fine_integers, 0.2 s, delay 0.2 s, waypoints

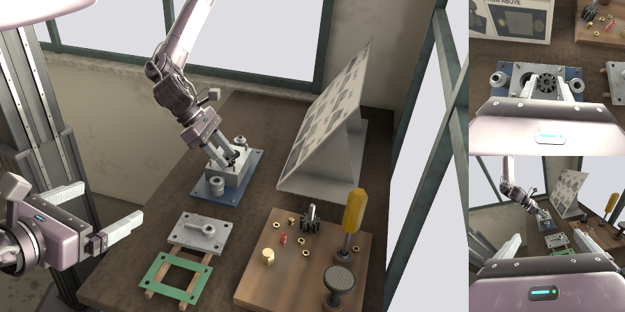R 385 -146 1059, -8 95 -29, 100 8 -3, 110. L 327 240 886, 63 17 -76, 26 -97 0, 40. Base. Camera 788 -380 1463, -46 66 -60, 82 58 0
38521,-14639,105867,-13699,-14474,-9806,11000,32662,23978,88590,-28377,-3775,-10528,4020,0,0,0

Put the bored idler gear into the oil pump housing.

38499,-14639,105874,-13698,-14483,-9813,11000,32643,23976,88590,-28375,-3783,-10545,5220,0,0,0
